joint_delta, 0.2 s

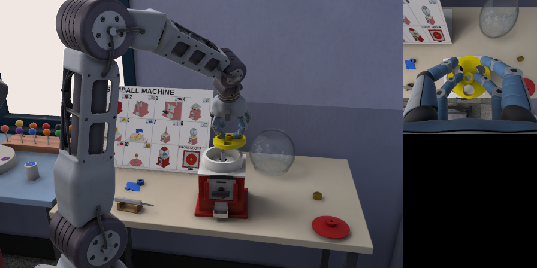R joints 35 4 114 26 41 36, 785 -242 250, 49 1 -87, 3 -100 1, 39, tips 18 -28 147, 18 28 147, -18 14 147, -18 -21 149. Torso joints 271. Base. Camera -308 -373 728, 89 18 -41, 19 -98 -1

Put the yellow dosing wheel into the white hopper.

R497489523519507458501t500500500i500500500m500485494r500513496 B500500500
